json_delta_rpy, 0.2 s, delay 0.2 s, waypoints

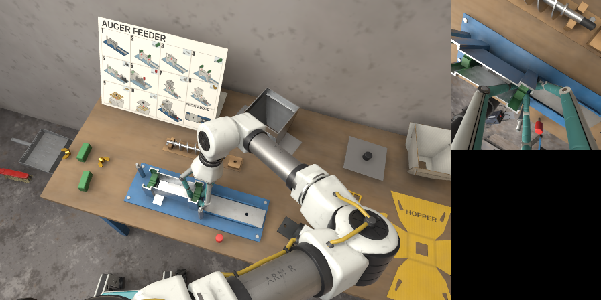R 371 -299 48, -16 18 -97, -34 -93 -12, 24, tips 0 -22 202, 14 9 200, -13 9 200. Base. Camera 72 -327 933, 46 -6 -89, -5 -100 4

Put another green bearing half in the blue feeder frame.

{"arm": {"position": {"x": -0.1, "y": 0.1, "z": 0.1}, "rotation": {"roll": -0.1, "pitch": -0.2, "yaw": 0.0}, "grip": 0.22, "thumb": {"thumb_x": 0.0, "thumb_y": -2.7, "thumb_z": -2.7}, "index": {"index_x": 7.9, "index_y": 2.8, "index_z": -1.1}, "middle": {"middle_x": -11.9, "middle_y": 4.2, "middle_z": -0.6}}, "base": {"forward": -0.1, "left": 0.7, "turn_left": 0.0}}
